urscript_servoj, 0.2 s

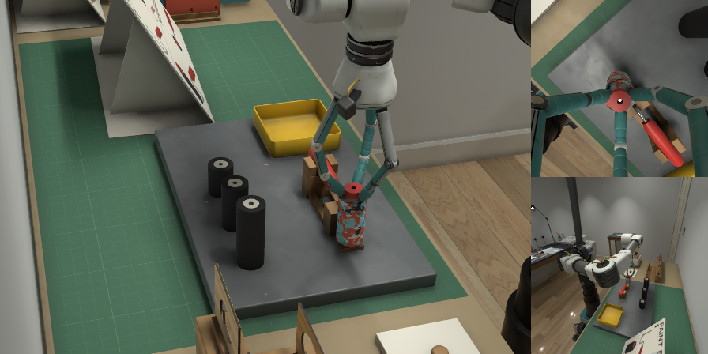R joints 104 27 -83 111 -80 98 -26, 403 1 129, 0 -1 -100, 36 -93 1, 21, tips 0 -18 199, 17 9 200, -11 8 199. Torso joints 270. Camera 825 937 831, -25 -79 -56, -96 28 2
servoj([1.8168, 0.4646, -1.4485, 1.9391, -1.3921, 1.7090, -0.4462])
rq_move(225)
set_thumb([0.000, -0.018, 0.199])
set_index([0.017, 0.009, 0.200])
set_middle([-0.011, 0.008, 0.199])
set_torso([0.270])

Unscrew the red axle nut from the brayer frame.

servoj([1.7842, 0.4600, -1.4099, 1.9413, -1.4136, 1.7379, -1.0319])
rq_move(246)
set_thumb([0.000, -0.007, 0.195])
set_index([0.002, -0.004, 0.194])
set_middle([-0.003, 0.003, 0.196])
